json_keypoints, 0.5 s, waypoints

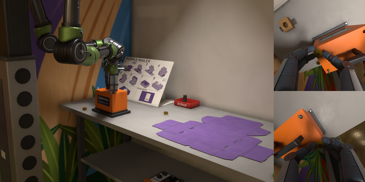R 384 -63 946, 0 0 -100, -48 -88 0, 15, tips 0 -17 144, 12 16 146, -12 16 146. L 463 61 944, 0 0 -100, -51 -86 0, 17, tips 0 16 144, 12 -19 147, -12 -17 146. Base. Camera -584 -1236 1285, 68 70 -22, 72 -70 1
{"right": {"points": [384.0, -62.1, 1065.8, 392.2, -46.9, 945.7, 375.3, -78.1, 945.8], "thumb": [0.0, -16.9, 144.4], "index": [11.5, 15.8, 145.9], "middle": [-11.5, 15.6, 146.4]}, "left": {"points": [462.3, 60.6, 1064.2, 453.2, 44.9, 944.2, 472.2, 76.7, 944.3], "thumb": [0.0, 16.0, 144.2], "index": [11.5, -19.1, 146.6], "middle": [-11.5, -17.3, 145.9]}, "base": [0.0, 0.0, 0.000]}

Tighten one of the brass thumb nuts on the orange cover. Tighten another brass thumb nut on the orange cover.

{"right": {"points": [382.1, -61.7, 1065.9, 375.5, -37.8, 945.7, 389.2, -86.6, 946.0], "thumb": [0.0, -24.8, 144.4], "index": [11.5, 23.3, 145.9], "middle": [-11.5, 22.8, 146.2]}, "left": {"points": [465.3, 59.4, 1065.0, 471.2, 37.6, 944.9, 460.4, 82.1, 945.1], "thumb": [0.0, 20.8, 144.2], "index": [11.5, -22.1, 146.6], "middle": [-11.5, -21.5, 146.0]}, "base": [0.5, -0.1, 0.000]}
